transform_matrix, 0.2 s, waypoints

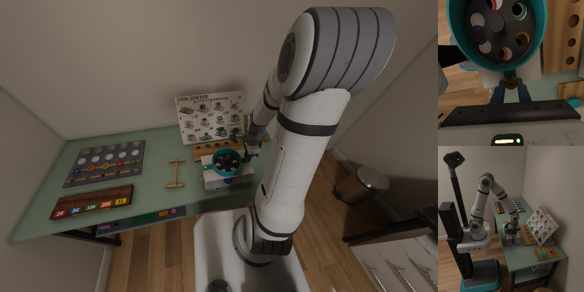R 398 -61 149, 0 1 -100, 100 -3 0, 25. Base. Camera -1 140 748, 63 -9 -77, -14 -99 0
matrix: 0.027 1.000 -0.001 0.398 1.000 -0.027 0.005 -0.061 0.005 -0.001 -1.000 0.149; gripper: 0.025
base: 0.000 0.000 0.000

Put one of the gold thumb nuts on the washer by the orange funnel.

matrix: 0.470 0.883 -0.002 0.397 0.883 -0.470 0.007 -0.062 0.005 -0.005 -1.000 0.147; gripper: 0.019
